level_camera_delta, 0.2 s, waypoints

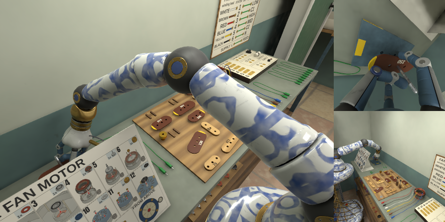R -317 556 365, -33 88 -33, -66 -47 -58, 51, tips 0 29 102, 30 14 149, -36 17 148. Base. Camera 632, 0 65 76, 100 0 0

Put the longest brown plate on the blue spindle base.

R500530500500501499485t500499500i490498498m512497498 B500500500
